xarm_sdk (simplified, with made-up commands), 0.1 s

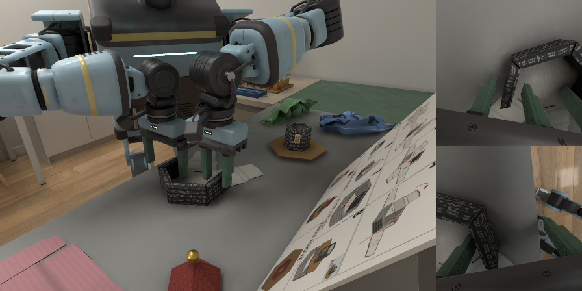R 361 -64 22, -3 -2 -100, -85 -53 4, 100. L 497 15 47, 0 0 -100, -86 -50 0, 39. Base. Camera 919 -150 337, -84 33 -44, 38 93 -1
right.set_servo_cartesian([361.3, -63.5, 21.6, 177.8, 0.1, -57.9])
right.set_gripper_position(773)
left.set_servo_cartesian([497.4, 15.2, 46.6, -179.8, -0.2, -59.7])
left.set_gripper_position(298)
base.move(0.0, 0.0, 0.0)

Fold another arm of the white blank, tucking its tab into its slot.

right.set_servo_cartesian([365.3, -72.0, 23.7, 177.8, 0.1, -52.9])
left.set_servo_cartesian([501.2, 29.9, 67.6, -179.8, -0.2, -52.7])
base.move(0.0, -0.1, 0.0)
